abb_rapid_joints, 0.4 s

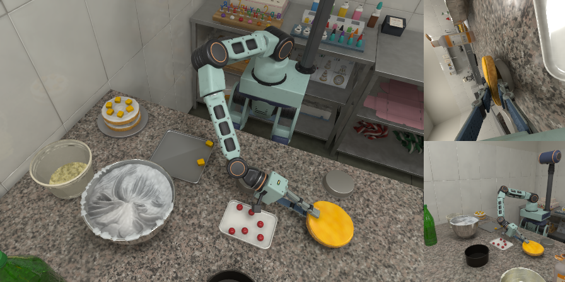R joints 30 72 47 93 40 40 -39, 559 291 926, 2 93 -36, -2 -36 -93, 17. Torso joints 383. Base. Camera 1096 137 1784, -61 -22 -76, -37 93 3
MoveAbsJ [29.5,72.0,47.4,92.6,39.5,39.9,-39.1], vmax, fine, tool0;
g_MoveTo 17.0;
Set_torso [382.6];
Set_base [0.0,0.0,0.0];

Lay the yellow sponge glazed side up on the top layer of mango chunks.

MoveAbsJ [25.9,61.2,47.3,95.1,40.2,38.0,-30.7], vmax, fine, tool0;
g_MoveTo 16.2;
Set_base [0.0,0.1,0.0];
